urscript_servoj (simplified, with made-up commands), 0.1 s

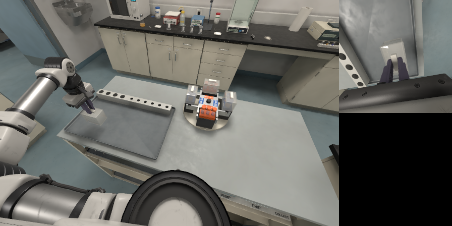R joints -93 95 86 88 86 94 106, 615 426 145, 1 1 -100, -98 19 0, 13. Torso joints 674. Base. Head 6 50. Camera 247 8 611, 64 7 -77, 11 -99 0
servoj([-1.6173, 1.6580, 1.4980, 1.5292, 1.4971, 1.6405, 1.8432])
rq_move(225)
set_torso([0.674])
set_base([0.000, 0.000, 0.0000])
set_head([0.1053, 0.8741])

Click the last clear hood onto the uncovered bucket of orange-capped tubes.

servoj([-1.6094, 1.6771, 1.4780, 1.6580, 1.4605, 1.6492, 1.7033])
rq_move(255)
set_torso([0.673])
